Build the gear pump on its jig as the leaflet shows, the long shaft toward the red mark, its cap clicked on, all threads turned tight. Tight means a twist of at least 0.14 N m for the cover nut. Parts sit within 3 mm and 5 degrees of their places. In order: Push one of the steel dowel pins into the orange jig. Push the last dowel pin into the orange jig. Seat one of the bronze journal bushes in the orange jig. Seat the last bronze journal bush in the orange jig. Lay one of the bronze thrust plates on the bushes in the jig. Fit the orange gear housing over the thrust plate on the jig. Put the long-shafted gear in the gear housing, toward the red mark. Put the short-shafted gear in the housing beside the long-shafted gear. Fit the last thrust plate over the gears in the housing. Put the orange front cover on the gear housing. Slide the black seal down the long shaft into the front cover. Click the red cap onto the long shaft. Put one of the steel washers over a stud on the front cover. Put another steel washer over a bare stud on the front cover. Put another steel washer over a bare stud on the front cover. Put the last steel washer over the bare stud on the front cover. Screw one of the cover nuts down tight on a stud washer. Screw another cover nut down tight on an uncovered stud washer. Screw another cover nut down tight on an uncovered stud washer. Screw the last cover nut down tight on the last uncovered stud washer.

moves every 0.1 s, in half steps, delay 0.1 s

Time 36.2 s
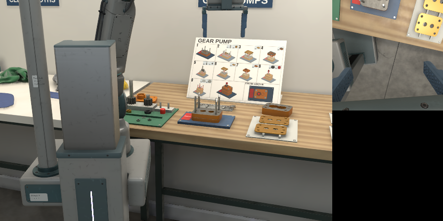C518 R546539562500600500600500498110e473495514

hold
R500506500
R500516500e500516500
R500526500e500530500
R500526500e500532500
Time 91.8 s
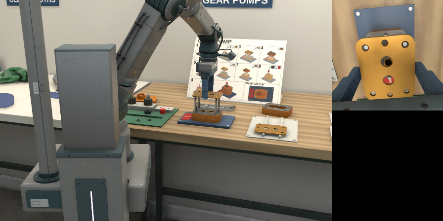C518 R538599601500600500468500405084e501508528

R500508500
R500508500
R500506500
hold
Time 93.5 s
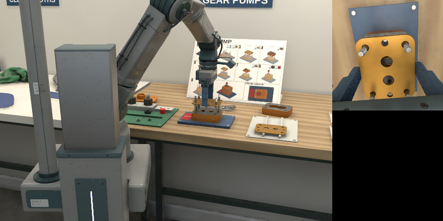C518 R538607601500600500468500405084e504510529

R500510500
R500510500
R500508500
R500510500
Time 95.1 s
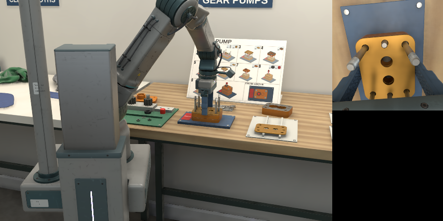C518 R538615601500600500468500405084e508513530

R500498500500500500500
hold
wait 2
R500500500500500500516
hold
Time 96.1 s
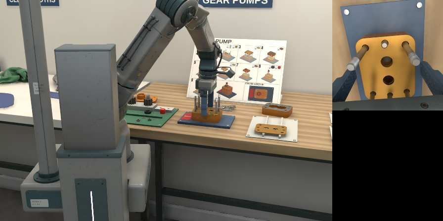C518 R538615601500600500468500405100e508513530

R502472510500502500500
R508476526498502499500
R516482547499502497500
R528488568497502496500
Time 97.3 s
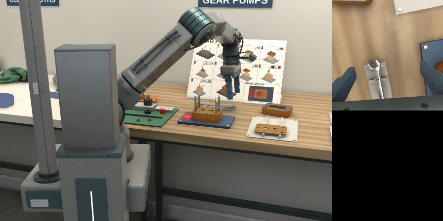C518 R571608627511599494458500409100e523530553

R632504467496508489500e546570515
R627508469494508489500e539574525
R620512475495508491500e530574540
R601512488495506491500e522576552
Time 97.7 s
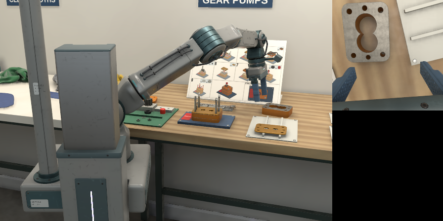C518 R598609622517598490452499412100e532544557

R579514497497506492500e517574554
R553518500496504494500e506562543
R530514501
R513508501499500497500
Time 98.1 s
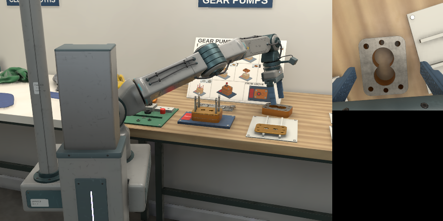C518 R612612621520597487449499414100e536559568

hold
hold
hold
R498512504
R498526508
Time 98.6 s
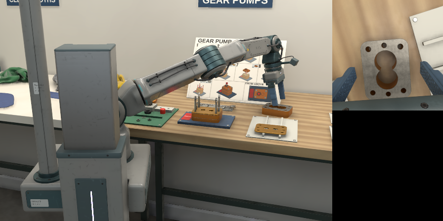C518 R613613621521597487449500414100e536561570

R498536508
R498534504
R500530500
R500524500
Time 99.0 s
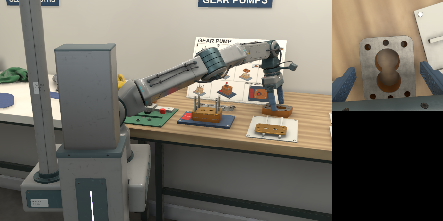C518 R613619623521597487449500414100e537563569

R500516500
hold
hold
hold
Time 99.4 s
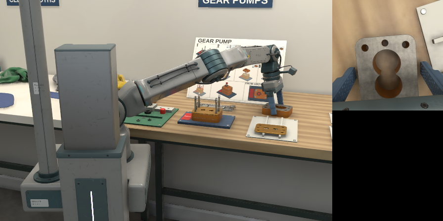C518 R613622622521597487449500414100e537564568

R499498502500500500460
R500498500500500500460
R500500500500500500460
R500500500500500500490
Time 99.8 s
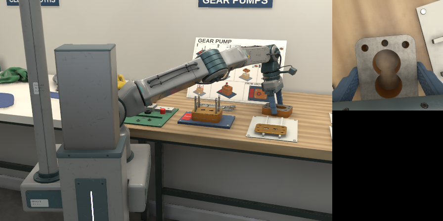C518 R613622623521597487449500414084e537564569

R500496500500500500490
R498482499500500500490
R494462499
R480440495
R465424490501498498500
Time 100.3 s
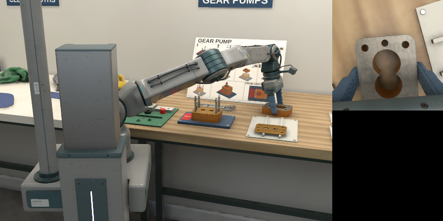C518 R613621623520597487449499414084e537563568

R444414483501494498500
R423416480500492500500
R402422474500492500500
R390432471500492500500
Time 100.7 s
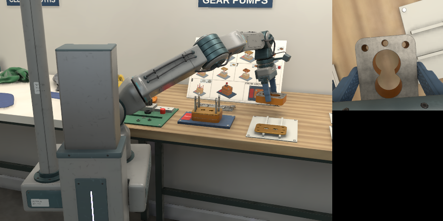C518 R603607620521597488452500413084e534548558

R382440469500492500500
R377446466500490500500e437408433
R374452467500490500500e430412438
R375458466500490500500e424420445
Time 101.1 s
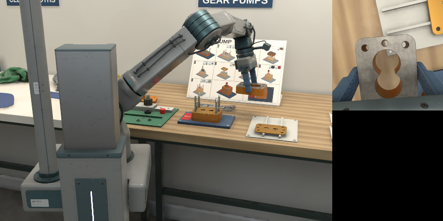C518 R580596613522597490457500410084e525529542

R374464467500490500500e420426449
R377472466500490500500e417434457
R386478471500490500500
R402486474499492502500
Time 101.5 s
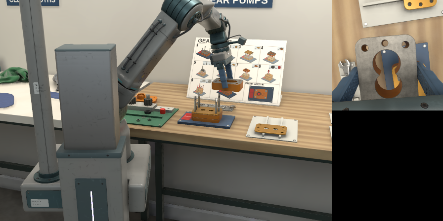C518 R556590606523597491464500407084e509514531

R427498481499494502500
R450508488
R474516494500498500500
R489518499
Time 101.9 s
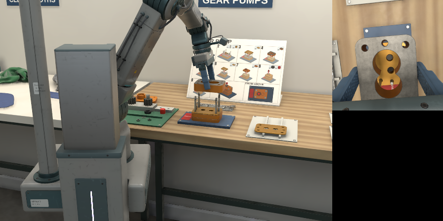C518 R540591601523597492468499405084e498507526

R497510501
R500500500
R498492499
hold
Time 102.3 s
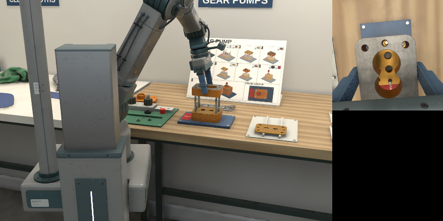C518 R539595601522597492468500405084e499507527

hold
R500494500
R500498500
R500502500
R498504499
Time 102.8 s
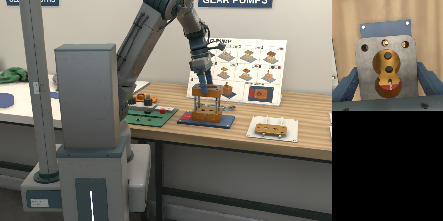C518 R539595601522597492468500405084e499507527

R498504499
R498502499
R499502502
R497502501
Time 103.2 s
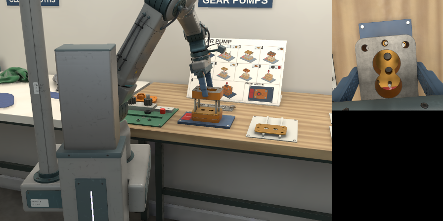C518 R539597600522597492468499405084e500508527

R498504499
R499504497
R498504499
R497504501
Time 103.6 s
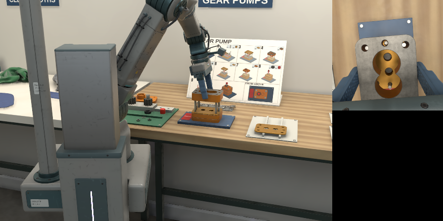C518 R539600600522597492468500405084e501508527

R497502501
R500502500
R500502500
R498504499
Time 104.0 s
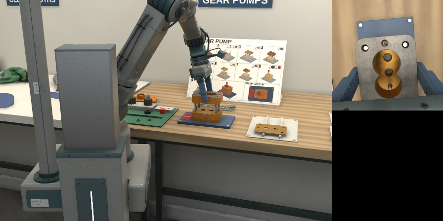C518 R539602601522597492468500405084e502509528

R498504499
R498502499
R498502499
R498502499
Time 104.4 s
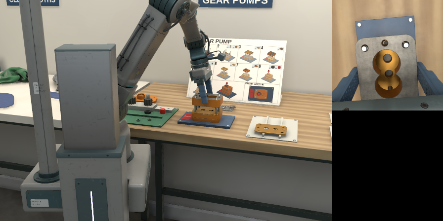C518 R539604601522597492468500405084e503510528

R498504499
R498504499
R498504499
R500502500
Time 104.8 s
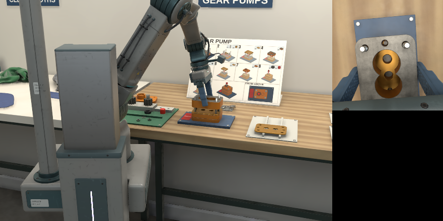C518 R539606600522597492468500405084e504510529

R500502500
R498504499
R498504499
R498504499
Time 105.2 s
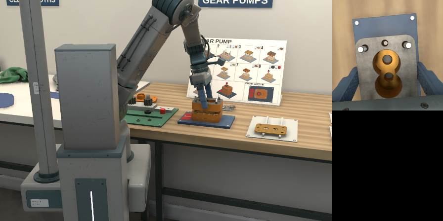C518 R539609601522597492468500405084e505511529

R498502499
R500502500
R500500500
hold
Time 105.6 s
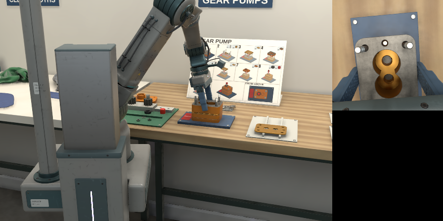C518 R539611601522597492468500405084e506512530

hold
R500492500500500500500
hold
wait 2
R500500500500500500512
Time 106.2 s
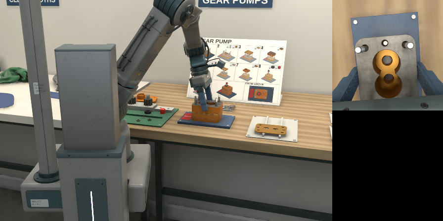C518 R539611601523597492468500405084e506512530

hold
hold
hold
R498496499
R496482500
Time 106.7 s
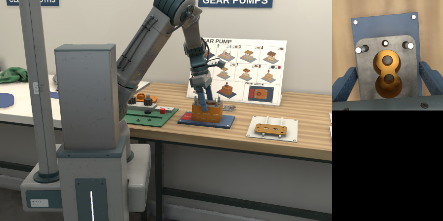C518 R539611601523597492468500405096e506512530

R491462505
R480442510502500501500
R462430520501500503500
R441426532502502505500
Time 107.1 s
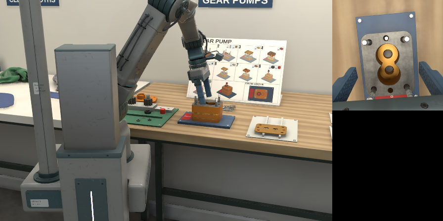C518 R536602602522597493468500405096e502509529

R420432544501500507500
R405442553502500510500
R396456557504500511500e476488524
R392466560504500511500e482492529
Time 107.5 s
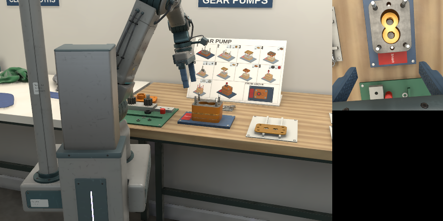C518 R520589611517598494468500405096e493504531

R388476560504500511500e486494535
R385484561504500511500e487496542
R386490564504500511500e491498549
R387496562504500511500e495502553
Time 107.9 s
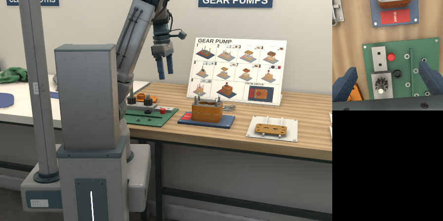C518 R497585622511599496468500405096e490503538

R390500561504500511500e498506556
R393506558504500511500e501510558
R402510554505500509500e501512558
R417514545503500508500
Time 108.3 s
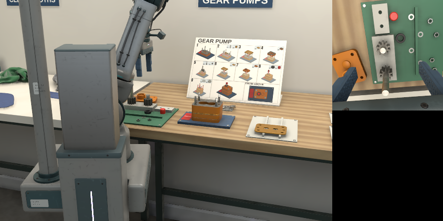C518 R474585634504600498468500405096e489504550

R438516533502500505500
R461518522503500504500
R478514514
R491508505501500503500
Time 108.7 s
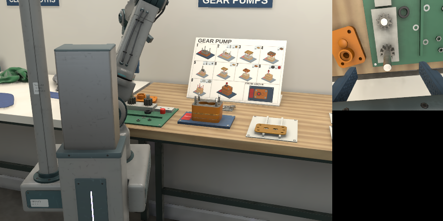C518 R463589640501600500468500405096e489506559

hold
hold
hold
R500514500500500500460
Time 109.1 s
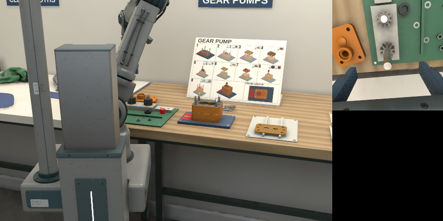C518 R462589640500600500468500405096e489506560

R500528500500500500460
R500538500500500500460
R500536500500500500472
R500532500
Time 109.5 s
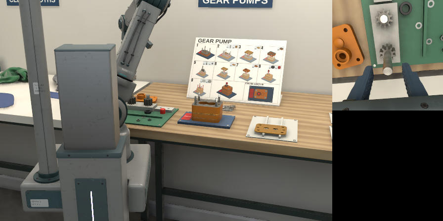C518 R462595640500600500468500405031e490507561

R500526500
R500516500
R500506500
hold
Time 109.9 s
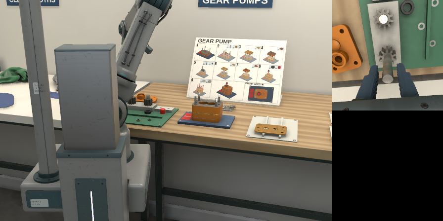C518 R462599640500600500468500405028e491509563

hold
R500500500500500500472
hold
hold
hold
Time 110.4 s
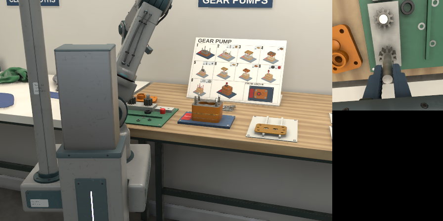C518 R462599640500600500468500405015e491509563

R500496500
R500482500
R500464500
R502444496
R507432494
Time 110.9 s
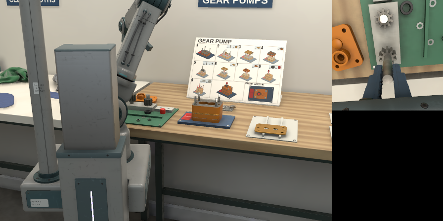C518 R462595640500600500468500405015e491508562

R524420487
R544416476
R566420463e492482437
R584430453e501488432
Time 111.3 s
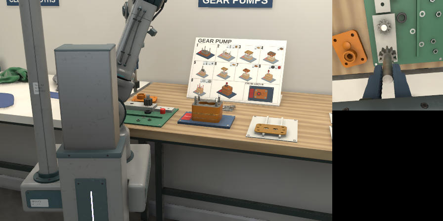C518 R468579637500600500468500405015e488504554

R599444445e508494431
R605456441e516500432
R608468440e523506436
R610478439e530510441
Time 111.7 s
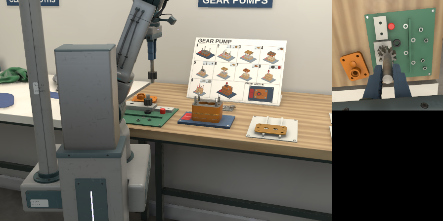C518 R488568626500600500468500405015e489503540

R613486438e533516445
R614494436e534518447
R611504437e536522451
R608512438e536524455
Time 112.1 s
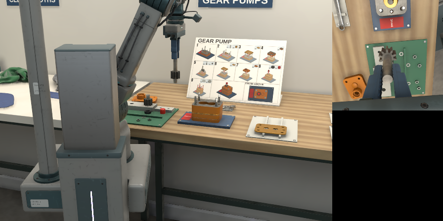C518 R511566614499600500468500405015e496506529

R601522444e536526462
R587530450e532524469
R563540465e526520477
R540546477e523516484
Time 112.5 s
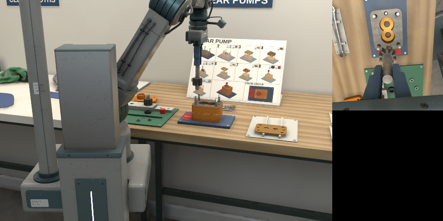C518 R531571604499600500468500405015e503511521

R519552489e519514491
R506554496
R499548502
R499534502
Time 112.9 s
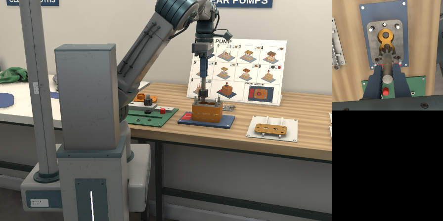C518 R534582602500600500468500405015e507514518

R500516500
hold
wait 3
R500500500
R502504501
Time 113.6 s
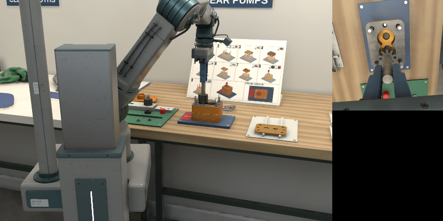C518 R534586602500600500468500405015e508514519

R502508501
R502508501
R500510500
R500510500
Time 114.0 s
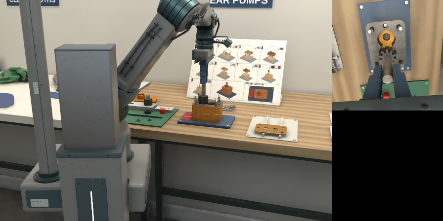C518 R535587602500600500468500405015e509515519

R500510500
R500508500
R500508500
R500508500
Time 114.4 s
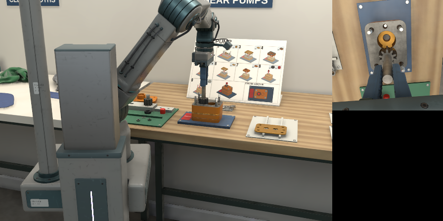C518 R535590602500600500468500405015e510515519

R500510500
R498510499
R500510500
R500510500
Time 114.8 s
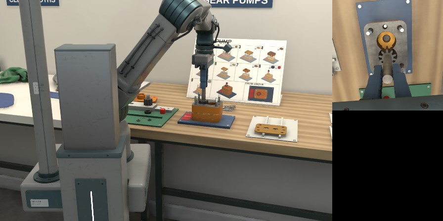C518 R535592602500600500468500405015e510516519

R500508500
R500508500
R500506500
hold
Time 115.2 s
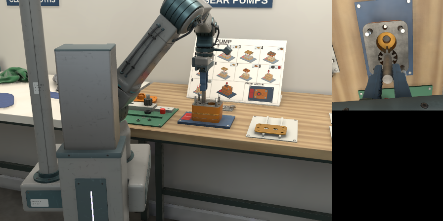C518 R535594602500600500468500405015e511516519

hold
R500498500
hold
hold
hold
R500500500500500500513
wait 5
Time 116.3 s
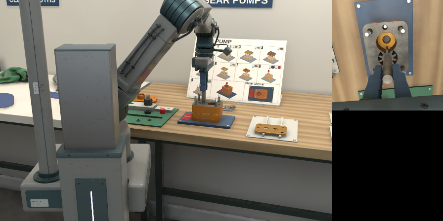C518 R535594602500600500468500405015e511516520

hold
hold
R500494500
R500478500
R497464501
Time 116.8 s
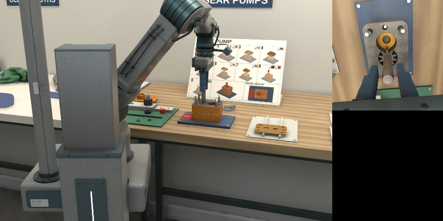C518 R535594602499600500468500405028e511516520

R491458505
R481462511
R463472522
R441482536e483484523
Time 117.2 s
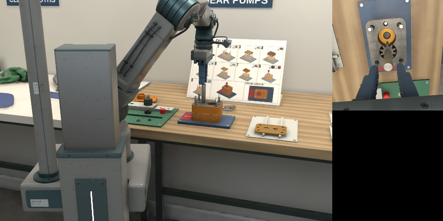C518 R533587603500600500468500405028e508514520

R419492550e482482534
R404500559e479482545
R392508564e476482555
R388514569e479484563
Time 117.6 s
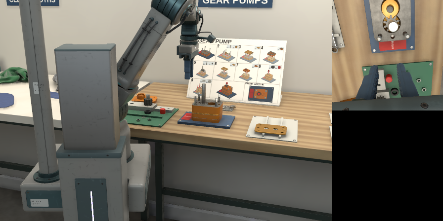C518 R518585612500600500468500405028e504510526

R388520569e481488568
R392530566e486494573
R398542563e489500575
R410550555e497506573
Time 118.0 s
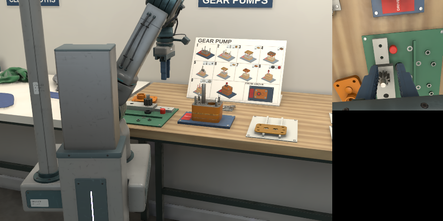C518 R495589625500600499468499405028e499507540

R434556542e502512563
R457554526e507514547
R479546512e508512530
R491532505e508508517
